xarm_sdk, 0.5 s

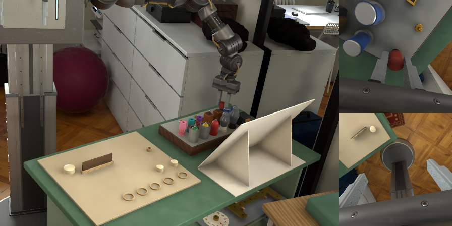R 382 -53 509, 0 0 -100, 0 -100 0, 110. L 176 794 80, 0 0 -100, -79 -62 0, 26. Base. Camera 1734 -133 925, -82 36 -46, 34 93 12
right.set_servo_cartesian([382.4, -53.1, 509.0, -180.0, 0.0, 0.0])
right.set_gripper_position(850)
left.set_servo_cartesian([175.6, 793.9, 80.1, 180.0, 0.0, -52.0])
left.set_gripper_position(202)
base.move(0.0, 0.0, 0.0)

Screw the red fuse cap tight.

right.set_servo_cartesian([382.9, -53.1, 508.7, -180.0, 0.0, 0.0])
left.set_servo_cartesian([176.3, 795.0, 80.9, 179.9, 0.3, -56.5])
left.set_gripper_position(310)
base.move(0.0, 0.1, 0.0)
